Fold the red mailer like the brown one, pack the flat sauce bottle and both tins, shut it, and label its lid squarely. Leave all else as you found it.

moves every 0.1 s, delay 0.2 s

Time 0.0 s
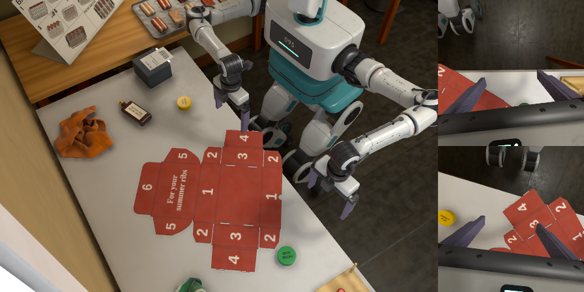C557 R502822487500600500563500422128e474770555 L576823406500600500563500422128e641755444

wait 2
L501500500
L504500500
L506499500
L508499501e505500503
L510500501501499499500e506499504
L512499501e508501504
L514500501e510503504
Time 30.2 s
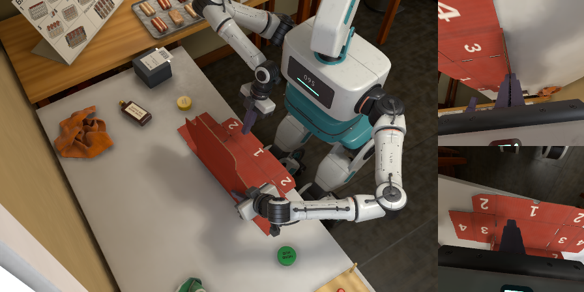C557 R520833480479596483561500421000e486743541 L505832418455567558421500439002e610786387

R513529504502500497500 L501495497503500504500
R504525501 L500497499
R500517500
R499508500
R500502500
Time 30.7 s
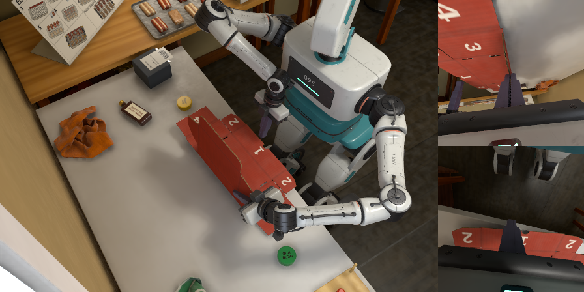C557 R530847483485598489561500421000e486747531 L506829417452562562421499439002e613787387

hold
hold
R497500498
R495500496
R493500495
R492500494
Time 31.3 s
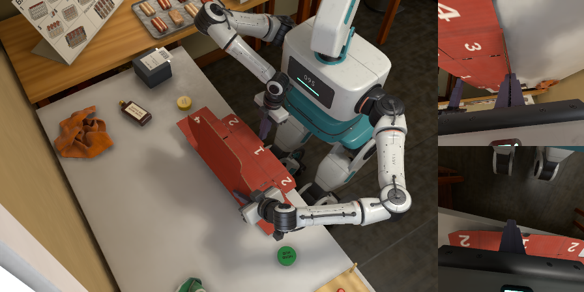C557 R529847483485598488561500421000e486747531 L506829417452562562421499439002e613787387

R493499494 L499503501499501499500
R495497495 L499506504498501498500
R496497495 L499509506497501496500
R496495494 L499510507496502495500
R494489492e500499503 L499509507496502496500e491493501
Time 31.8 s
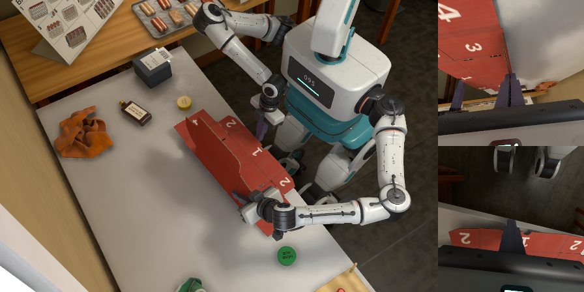C557 R526847481485598490561501421000e485748532 L505831417452566558422498438002e611786387

R491483490e500493510 L501508507497502496500
R488481487 L502506507
R486482485 L502506506
R484485484
R483489483
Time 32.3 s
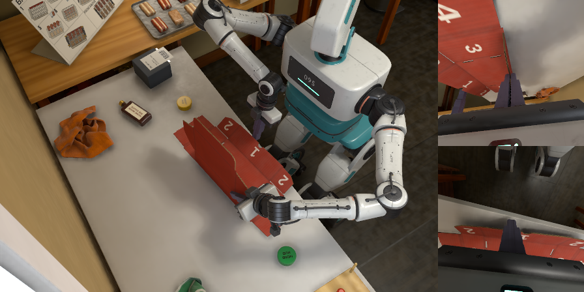C557 R522840478485598490561501421000e485746536 L504832418454570555422497438002e609784387

R482493483
R481495484
R481499485
R482503485
R482506485e498505497
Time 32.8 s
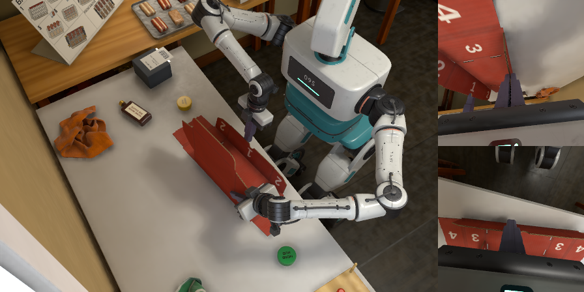C557 R514836471485598489561500421000e483748538 L504832418454570555422498437002e609784387

R483508486e499504496
R486510489
R490510492
R494506495
hold
